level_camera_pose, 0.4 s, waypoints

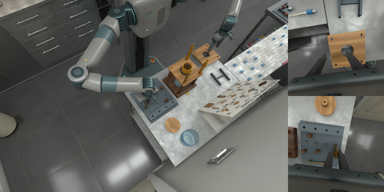R 36 989 369, 0 100 0, -83 0 -56, 18. L 582 1029 860, 0 100 0, -83 0 -56, 82. Base. Camera 1901, 2 92 39, 100 -2 0
R509747342500600500417500444018 L645757465500600500417500444082 B500500500

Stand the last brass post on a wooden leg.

R510738343500600500417500444009 L646757465501600500417500444082 B501501500
